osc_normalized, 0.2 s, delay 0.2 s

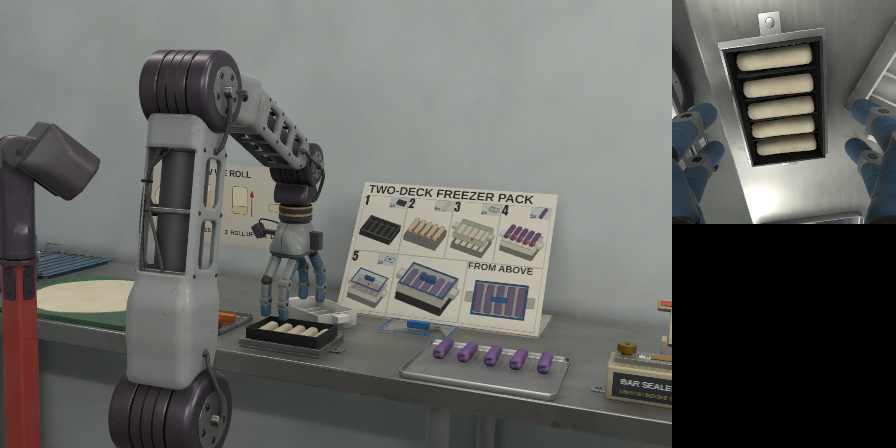R 741 26 80, 5 2 -100, 99 -9 4, 109, tips 18 -62 146, 18 63 147, -18 63 147, -18 -63 147. Base. Camera -554 -595 432, 91 38 -14, 39 -92 3

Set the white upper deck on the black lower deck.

[0.002, 0.003, -0.020, -0.013, 0.011, 0.031, -0.74, 0.000, 0.000, 0.000, 0.000, 0.000, 0.000, 0.000, 0.000, 0.000, 0.000, 0.000, 0.000, 0.000, 0.000, 0.000]
